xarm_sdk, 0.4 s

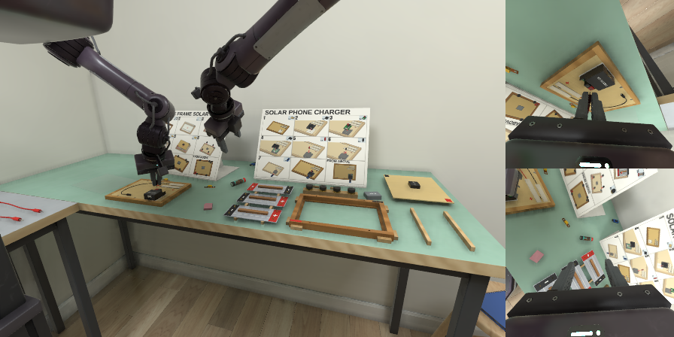R 470 -136 206, 65 15 -74, 74 -36 57, 57. L 440 136 64, 36 39 -85, -73 69 1, 6. Base. Camera -213 -442 356, 90 31 -31, 32 -95 -4
right.set_servo_cartesian([469.9, -136.1, 205.8, 142.5, -20.3, 78.6])
right.set_gripper_position(442)
left.set_servo_cartesian([440.0, 136.3, 64.0, 179.6, 32.2, -133.6])
left.set_gripper_position(44)
base.move(0.0, 0.0, 0.0)

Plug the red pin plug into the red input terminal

right.set_servo_cartesian([469.9, -136.2, 205.8, 142.5, -20.2, 78.6])
left.set_servo_cartesian([437.4, 136.9, 56.6, 179.9, 31.9, -133.9])
left.set_gripper_position(3)
base.move(0.0, 0.1, 0.0)
